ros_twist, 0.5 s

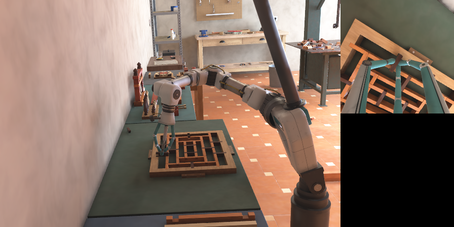R 648 -171 41, 21 5 -98, 4 -100 -5, 6, tips 0 -12 199, 3 7 197, -5 7 198. Base. Camera 549 1380 710, 3 -96 -29, -100 -1 -6

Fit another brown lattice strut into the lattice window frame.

twist: {linear: {x: 0.004, y: 0.005, z: -0.013}, angular: {x: -0.01, y: 0.02, z: 0.00}}
gripper: {position: 0.023}
thumb: {thumb_x: 0.000, thumb_y: 0.000, thumb_z: 0.000}
index: {index_x: 0.000, index_y: 0.000, index_z: 0.000}
middle: {middle_x: 0.000, middle_y: 0.000, middle_z: 0.000}
cmd_vel: {linear: {x: 0.000, y: 0.000}, angular: {z: 0.000}}
